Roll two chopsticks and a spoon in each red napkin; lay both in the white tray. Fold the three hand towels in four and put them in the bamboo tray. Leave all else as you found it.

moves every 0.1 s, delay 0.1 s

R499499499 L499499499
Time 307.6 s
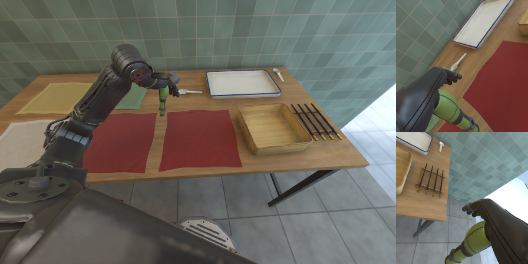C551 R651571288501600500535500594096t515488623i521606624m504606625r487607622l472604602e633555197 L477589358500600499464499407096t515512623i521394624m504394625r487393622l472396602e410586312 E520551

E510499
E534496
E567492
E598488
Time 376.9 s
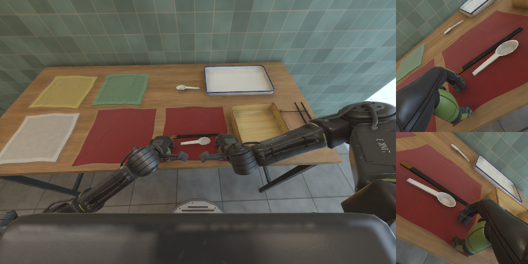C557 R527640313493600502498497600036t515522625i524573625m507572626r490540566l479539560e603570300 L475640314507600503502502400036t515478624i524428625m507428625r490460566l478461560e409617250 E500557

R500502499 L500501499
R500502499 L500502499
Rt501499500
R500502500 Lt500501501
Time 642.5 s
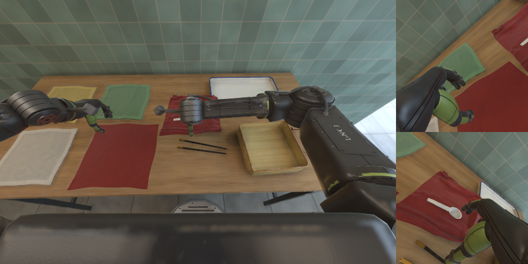C557 R499625342500600500508500600096t515488623i523605624m506606625r490540566l479539560e573569312 L415610333500600500501500400055t515488624i524418625m507418625r490460566l479461560e370552246 E500557

R502501492500501500500t499516501i500484501m500488500
R504502487500502500500t499514501m500489500
R505502483501502500500t500512500i501488500m500488500
R505502481501502500500t500506500i500495500m500488500
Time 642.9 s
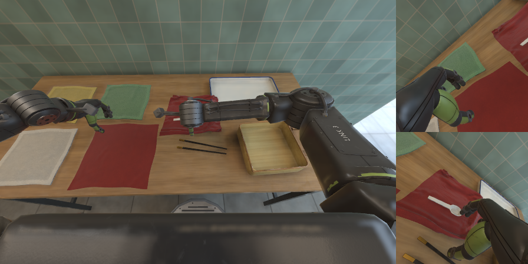C557 R500626339500600500509500600075t515503624i523591625m506595625r490540566l479539560e574570312 L415610333500600500501500400055t515488624i524418625m507418625r490460566l479461560e370552246 E500557

R505503481500503500500t500506500i500495500m500495500
R505504480500503500500t500500499i500499500
R505503480500502500500t500505500i500497500m500499500r500501500l500500499e499503499
R505503481500502500500t500500501i500499500m500499500l501500500
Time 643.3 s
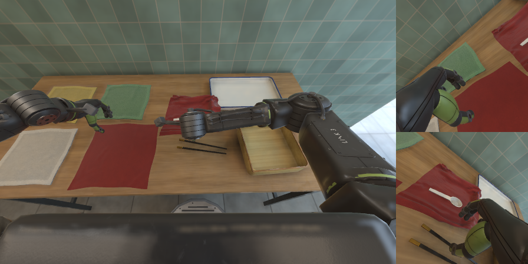C557 R502628329500600501514499599060t515510624i524584625m506586625r490540566l479539560e574573311 L415610333500600500501500400055t515488624i524418625m507418625r490460566l479461560e370552247 E500557

R504502483500502500500t500506500i500497500m500496499l500500499
R504502486500502500500t500500499i500499500m500498500l500499500
R503501492t500499500
hold
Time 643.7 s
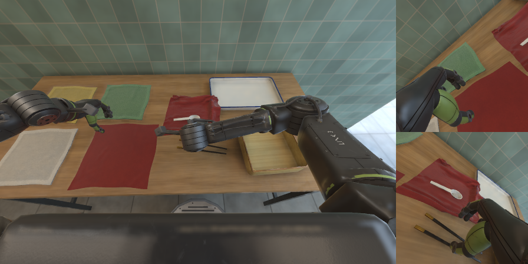C557 R503629323500600501517499599054t515513624i524582625m506583625r490541566l478539559e574575310 L415610333500600500501500400055t515488624i524418625m507418625r490460566l479461560e370552247 E500557

Rt500499500
Rl500501500
R501500499
R502506498
R504512498
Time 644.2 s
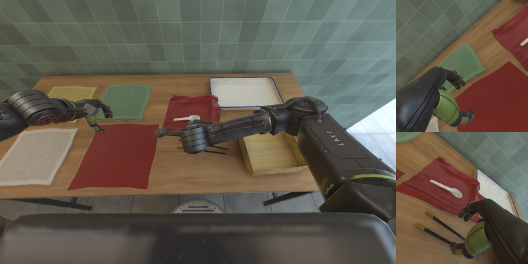C557 R503630323500600501517499599056t515511624i524582625m506583625r490541566l478539559e574576310 L415610333500600500501500400055t515488624i524418625m507418625r490460566l479461560e370552247 E500557

R505515498499501500500
R505516498
R505515498
R504513498e502504498
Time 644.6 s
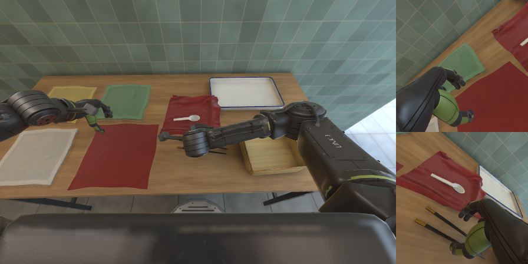C557 R505636322501600499517501598056t515511624i524582625m506583625r490541566l478539559e575579308 L415610333500600500501500400055t515488624i524418625m507418625r490460566l479461560e370552247 E500557

R503507499500500501500e501501499
hold
hold
hold
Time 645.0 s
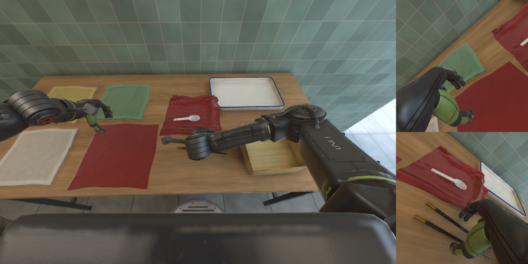C557 R506640322500600499518501598056t515511624i524582625m506583625r490541566l478539559e576580308 L415610333500600500501500400055t515488624i524418625m507418625r490460566l479461560e370552247 E500557

R500500499
R500503499501501500500
R501505499
R501505499
R501504499
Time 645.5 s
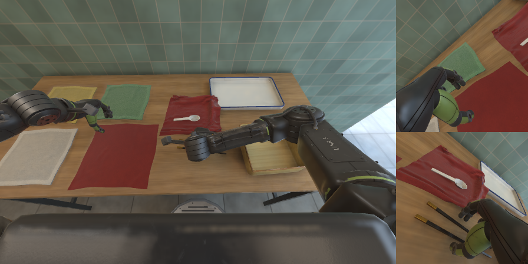C557 R506641322500600500518500598056t515511624i524582625m506583625r490541566l478539559e575581307 L415610333500600500501500400055t515488624i524418625m507418625r490460566l479461560e370552247 E500557

R501504499
R501503499
R501503499
hold
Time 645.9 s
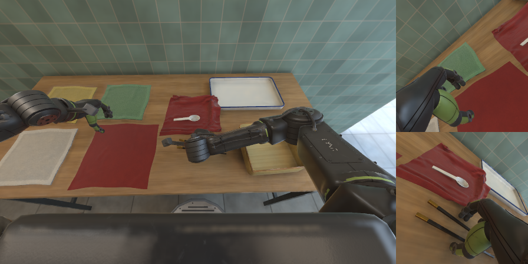C557 R506643322500600500518500598056t515511624i524582625m506583625r490541566l478539559e575582307 L415610333500600500501500400055t515488624i524418625m507418625r490460566l479461560e370552247 E500557

R501499499
hold
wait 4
Rt500505501i500495500m500495500
R501499499501499500500t500505500
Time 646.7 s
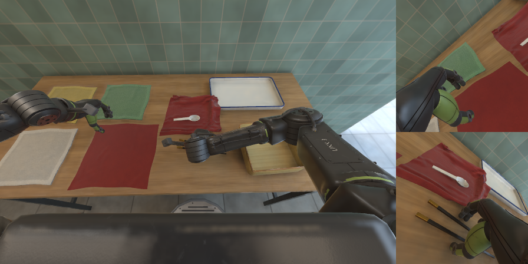C557 R506644322500600500518500598056t515511624i524582625m506582625r490541566l478539559e575582307 L415610333500600500500500400055t515488624i524418625m507418625r490460566l479461560e370552247 E500557

Rt500505500i500495500m500495500
Rt500504500i500495500m500495500
Rt500504500i500495500m500495500
Rt500504500i500495500m500495500
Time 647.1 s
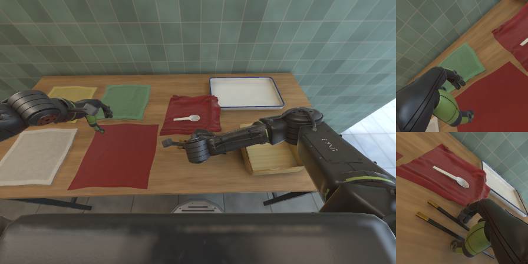C557 R506643322500600500518500598043t515516625i524573625m506574626r490541566l478539559e575582307 L415610333500600500501500400055t515488624i524418625m507418625r490460566l479461560e370552247 E500557

Rt500505500i500495500m500495500
Rt500505500i500495500m500495500
Rt500505500i500495500m500495500
Rt500506500i500495500m500495500
